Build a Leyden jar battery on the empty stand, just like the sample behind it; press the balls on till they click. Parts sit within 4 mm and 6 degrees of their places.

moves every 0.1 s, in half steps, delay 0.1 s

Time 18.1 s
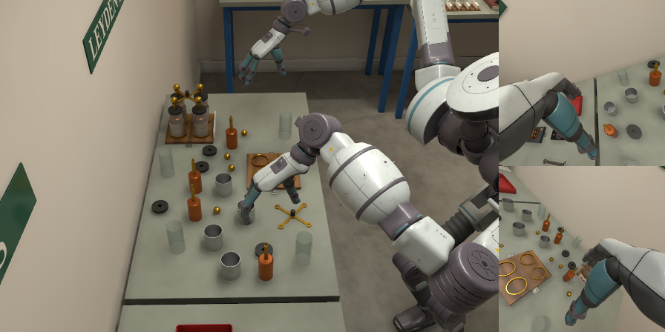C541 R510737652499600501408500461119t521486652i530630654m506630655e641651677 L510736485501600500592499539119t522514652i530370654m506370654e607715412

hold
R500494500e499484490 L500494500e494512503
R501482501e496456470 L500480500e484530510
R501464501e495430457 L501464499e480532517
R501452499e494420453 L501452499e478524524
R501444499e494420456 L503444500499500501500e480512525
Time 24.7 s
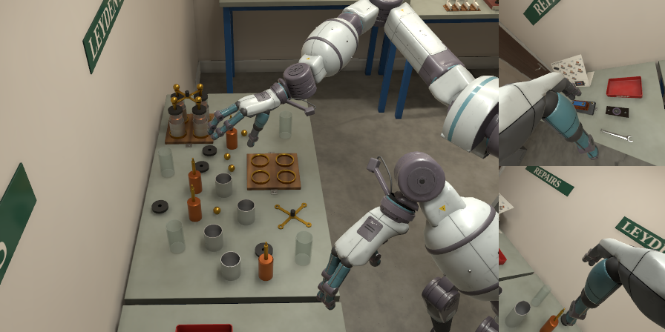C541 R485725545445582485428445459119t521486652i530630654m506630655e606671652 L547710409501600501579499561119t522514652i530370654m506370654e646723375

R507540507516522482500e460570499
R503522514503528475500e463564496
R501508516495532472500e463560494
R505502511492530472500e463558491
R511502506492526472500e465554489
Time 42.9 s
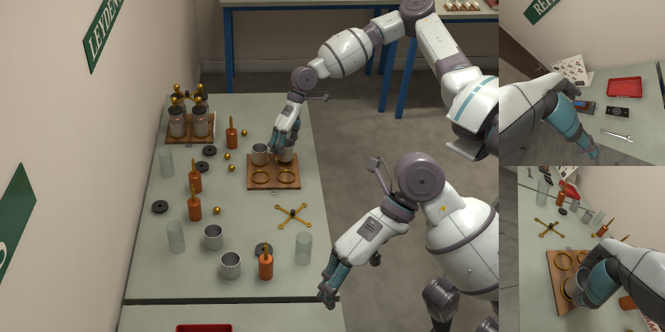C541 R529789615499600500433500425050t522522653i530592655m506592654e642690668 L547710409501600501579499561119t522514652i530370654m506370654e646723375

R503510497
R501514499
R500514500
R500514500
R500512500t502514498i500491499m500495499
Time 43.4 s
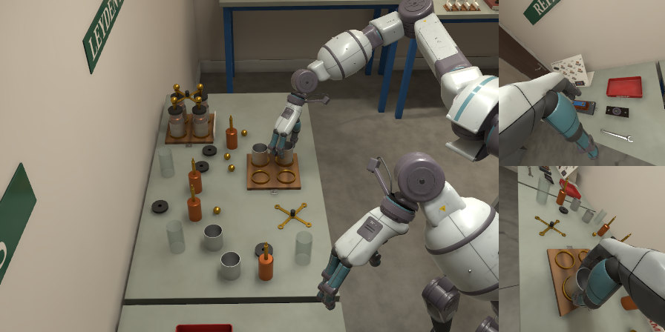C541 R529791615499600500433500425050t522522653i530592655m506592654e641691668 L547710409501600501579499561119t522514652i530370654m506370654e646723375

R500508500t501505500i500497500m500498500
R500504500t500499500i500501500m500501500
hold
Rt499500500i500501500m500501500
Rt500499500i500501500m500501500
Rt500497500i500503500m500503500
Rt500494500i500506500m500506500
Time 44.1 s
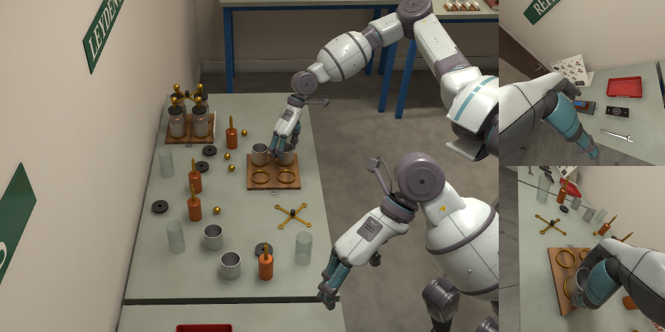C541 R529793615499600500433500425055t522519653i530594655m506594655e641691668 L547710409501600501579499561119t522514652i530370654m506370654e646723375

Rt499495500
Rt499498500
Rt500501500i499500500
R500484500t500499500i500502500m500502500
R500460500t500499500
R495444491t500499500
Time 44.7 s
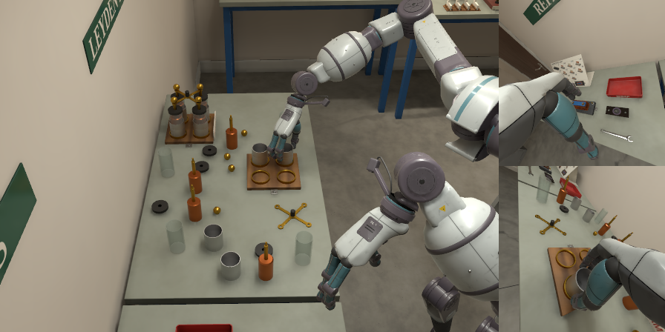C541 R529792615499600500433500425065t521515653i530600655m506600655e641691668 L547711409501600501579499561119t522514652i530370654m506370654e646723375

R489442480
R474452456
R456464431
R444476413
R441484407
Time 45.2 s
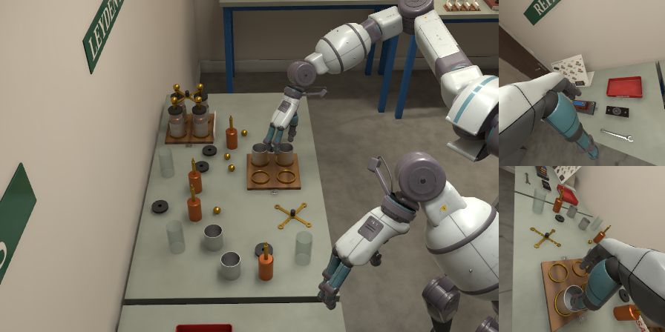C541 R524779607499600500433500425067t521514653i530602655m506602655e637686667 L547710409501600500579499561119t522514652i530370654m506370654e646723375

R441490407500500500500
R442492408
R442494408e416522476
R442496406
R442500406
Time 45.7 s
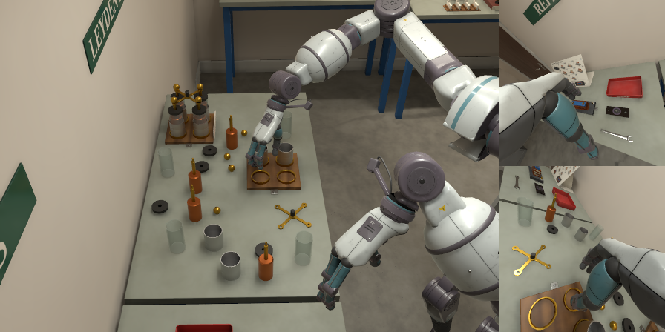C541 R509776583500600501433500425067t521514653i530602655m506602655e615687661 L547710409501600500579499561119t522514652i530370654m506370654e646723375

R441500407
R441502407
R441504407
R441506407
R442506408
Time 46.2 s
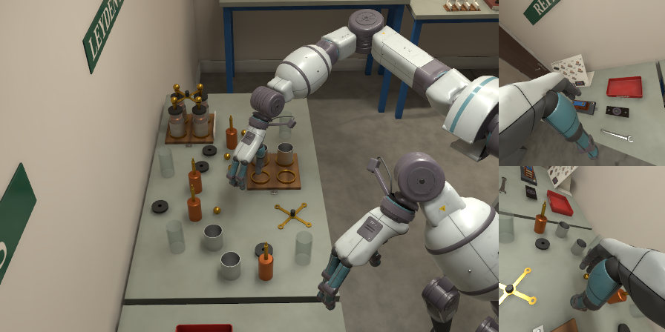C541 R494776559500600500433500425067t521514653i530602655m506602655e593698652 L547710409501600500579499561119t522514652i530370654m506370654e646723375

R442508408
R441510407
R442514406
R442518406e429560429
R446522416e438550429
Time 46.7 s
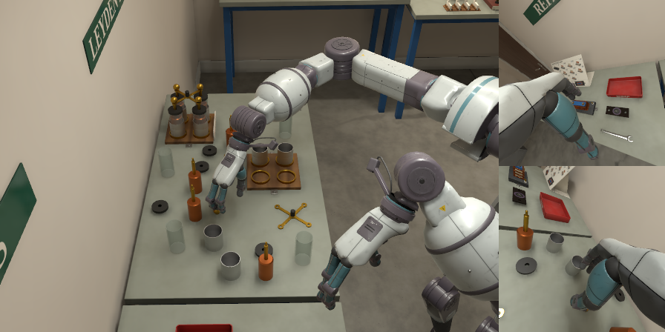C541 R479779535500600500433500425067t521514653i530602655m506602655e573716637 L547710409501600500579499561119t522514652i530370654m506370654e646723375

R451520423
R464524443
R479524467
R492516489
hold
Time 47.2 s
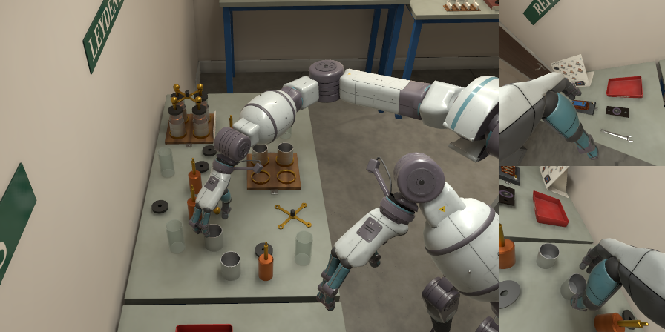C541 R468785518500600500433500425067t521514653i530602655m506602655e561726622 L547711409501600501579499561119t522514652i530370654m506370654e646723375

hold
R500500500
hold
R499512501
R497526503
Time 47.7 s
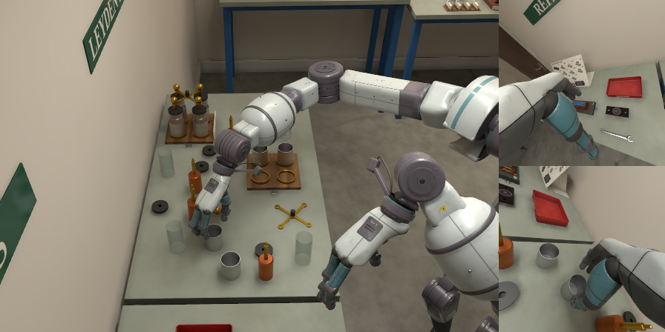C541 R468786518499600500433500425067t521514653i530602655m506602655e561727622 L547710409501600501579499561119t522514652i530370654m506370654e646723375

R499538501
R500540500
R500534500
R500528500
R500518500
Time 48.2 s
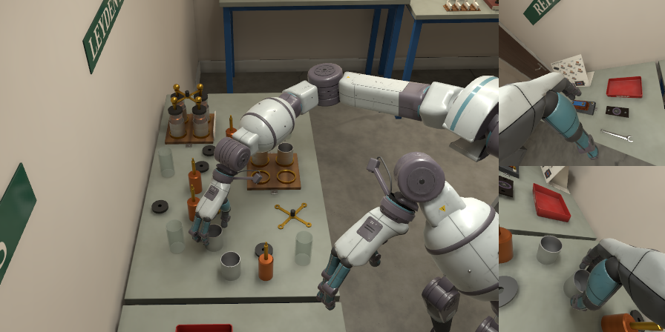C541 R468794518500600500433500425067t521514653i530602655m506602655e561729621 L547711409501600501579499561119t522514652i530370654m506370654e646723375

R500510500
R500504500
hold
hold
hold
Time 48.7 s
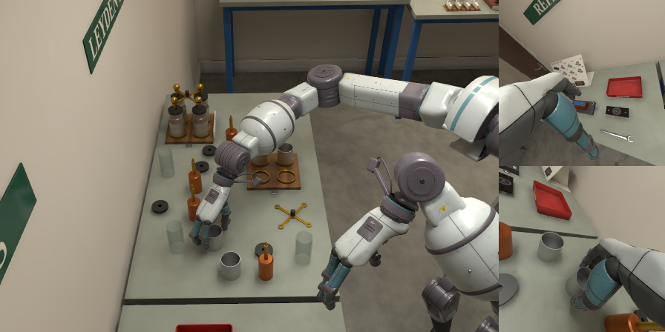C541 R468796518499600500433500425067t521514653i530602655m506602655e561730621 L547710409501600501579499561119t522514652i530370654m506370654e646723375

Rt500503500i500498500m500497500
R500500497t500507500i500494500m500494500
Rt500510500i500491500m500491500
Rt500509500i500495500m500495500
Rt500503500i500495500m500495500
Rm500498499
Rt500508499i500493499m500496499
Rt501516497i500490498m500495498
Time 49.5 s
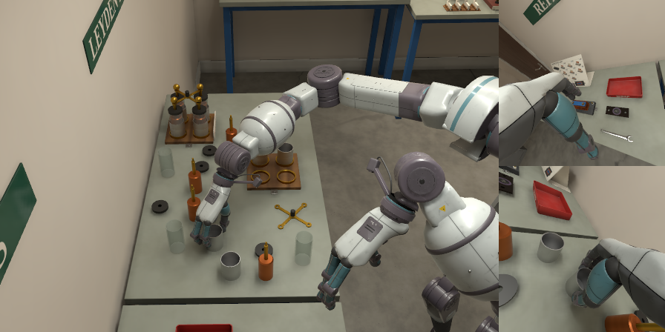C541 R468796518499600500433500425052t522521654i530593655m506594655e561730621 L547710409501600501579499561119t522514652i530370654m506370654e646723375

R500498500t501517497i499490498m500494499
R500492503t501519497i499488498m500492499
R504474507t501518497
R508458517m501492498
R523450544
R537450576
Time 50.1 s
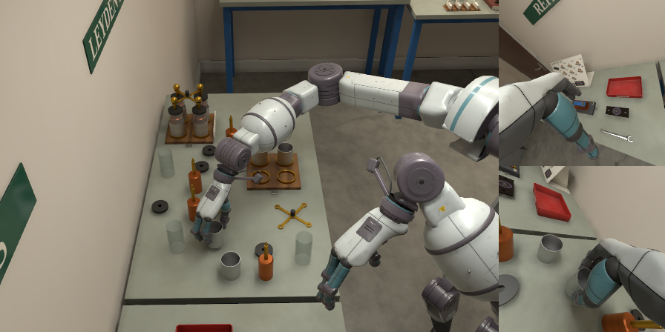C541 R469792519499600500433500425050t522523653i530592655m505593655e562728622 L547711409501600501579499561119t522514652i530370654m506370654e646723375

R549458597
R555468603
R556480604
R555486606
R555490606
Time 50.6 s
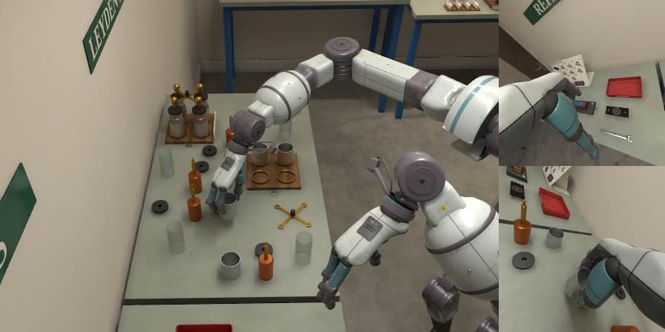C541 R480783542498600500433499425050t522522653i530592655m506593655e577712641 L547710409501600501579499561119t522514652i530370654m506370654e646723375

R555492606e577436551
R556496607
R554498609
R554504609
R552508603
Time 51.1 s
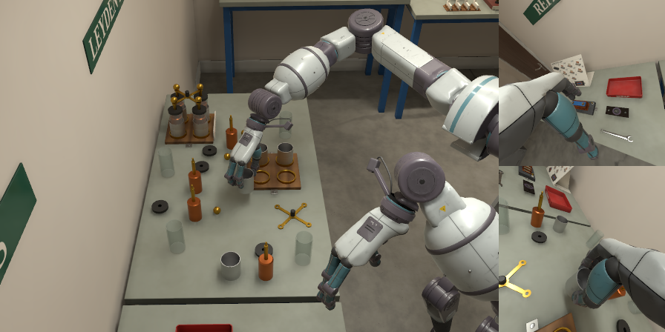C541 R494781569498600500433499425050t522522653i530592655m506593655e597695654 L547710409501600501579499561119t522514652i530370654m506370654e646723375

R549518594
R544524583
R527528554
R514528529
R503520509
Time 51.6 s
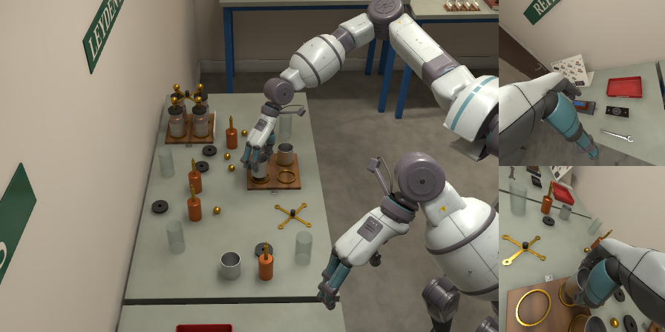C541 R505786591499600500433499425050t522522653i530592655m506593655e613687660 L547710409501600501579499561119t522514652i530370654m506370654e646723375

R499512501
hold
hold
hold
R501504499
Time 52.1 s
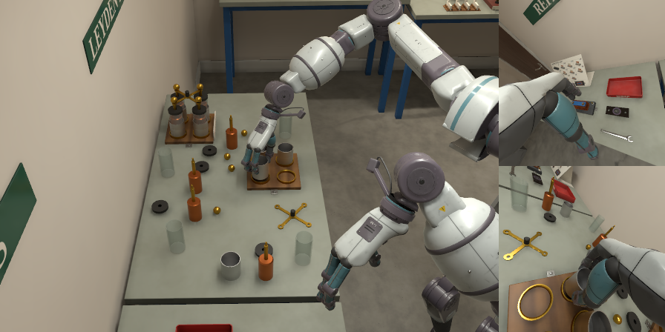C541 R506789592499600500433500425050t522522653i530592655m506593655e612688660 L547711409501600501579499561119t522514652i530370654m506370654e646723375

R503508497501500501500
R503512497
R501512499
R500514500
R500512500t500514498i500492499m500495499
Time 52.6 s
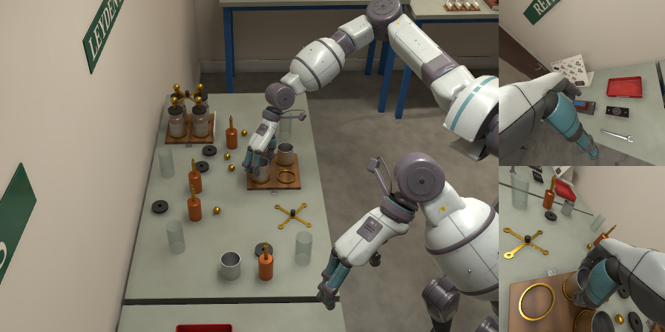C541 R506791592499600501433500425050t522522653i530592655m506593655e612688660 L547710409501600501579499561119t522514652i530370654m506370654e646723375

R500510500t500505500i500497500m500498500
R500504500t500499500i500501500m500501500
hold
Ri500501500m500501500
Rt500499500i500501500m500501500
Rt500497500i500503500m500503500
Rt500493500i500508500m500507500
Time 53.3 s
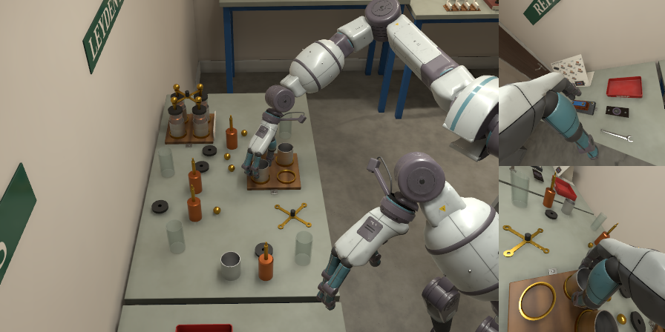C541 R506793592499600501433500425054t521520653i530594655m505595655e611689660 L547710409501600501579499561119t522514652i530370654m506370654e646723375

Rt500495500i500506500m500505500
Rt500498500
Rt500501500i500500499m500500499
R500486500t500499500i500502500m500501500
R500462500t500499500i500502500
R497444491
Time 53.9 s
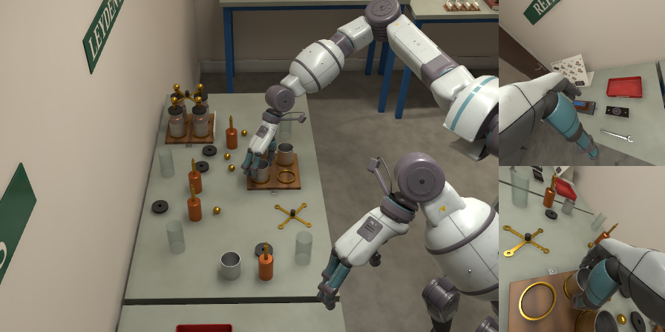C541 R506792592499600501433500425065t521515653i530600654m505600654e611688660 L547711409501600501579499561119t522514652i530370654m506370654e646723375

R495440477
R490450452
R482462423e465506487
R475474402
R472482393
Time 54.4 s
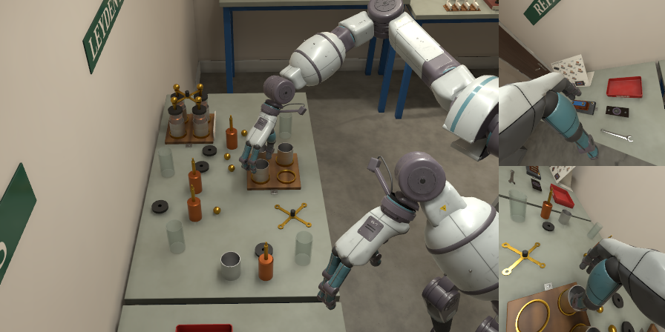C541 R504779583499600501433500425067t521514653i530602655m505601655e610686659 L547710409501600500579499561119t522514652i530370654m506370654e646723375

R474490392
R475492391
R474494392
R474498392499498499500
R474500392
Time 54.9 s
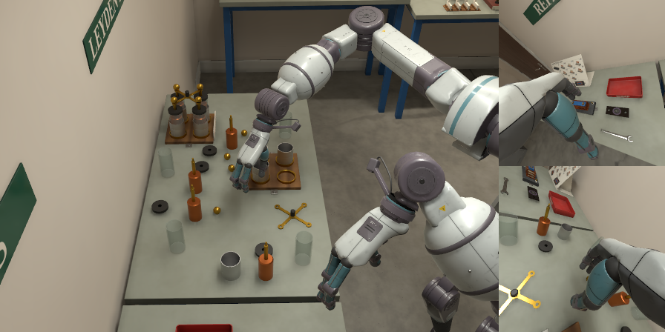C541 R497776555499600501433500425067t521514653i530602655m505601655e593695651 L547710409501600500579499561119t522514652i530370654m506370654e646723375

R474502392
R474504392
R475506391
R475508391
R474510392
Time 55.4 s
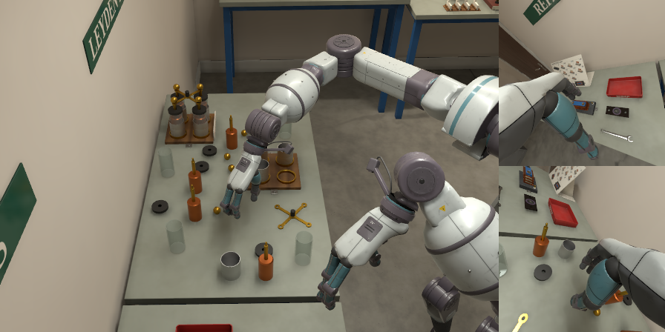C541 R491777527500600501434501425067t521514653i530602655m505601655e574714638 L547710409501600500579499561119t522514652i530370654m506370654e646723375

R474512392e438566421
R474518395e442554420
R476520401e449550421
R481524411
R484526432
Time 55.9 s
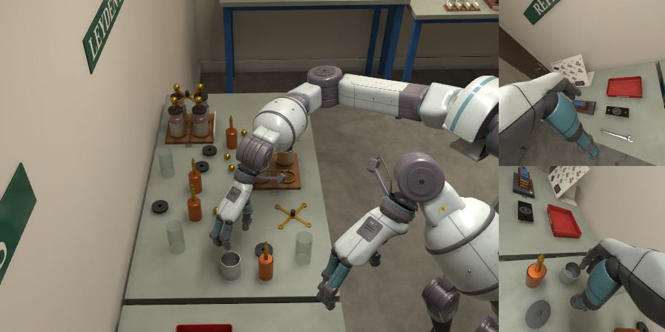C541 R484781500501600501434501425067t521514653i530602655m505601655e559731618 L547711409501600500579499561119t522514652i530370654m506370654e646723375

R489524460
R496518484
R499508496
R501502499499500501500
hold
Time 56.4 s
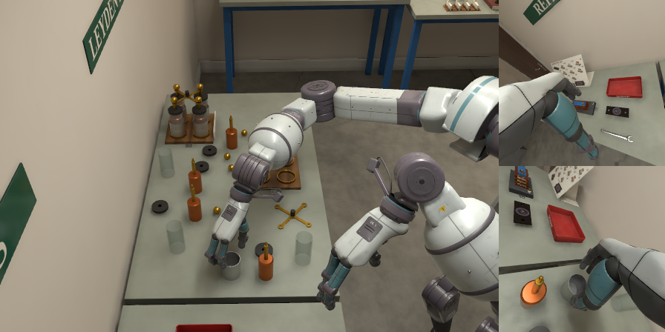C541 R482786490500600501434501425067t521514653i530602655m505601655e555737609 L547710409501600501579499561119t522514652i530370654m506370654e646723375

hold
R499510501
R499524501
R499538501
R500542500
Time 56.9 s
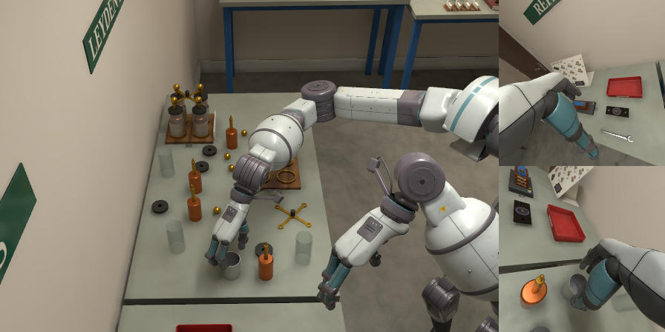C541 R482788490500600500434500425067t521514653i530602655m505601655e555737609 L547710409501600501579499561119t522514652i530370654m506370654e646723375

R500536500
R500528500
R500520500
hold
R500502500
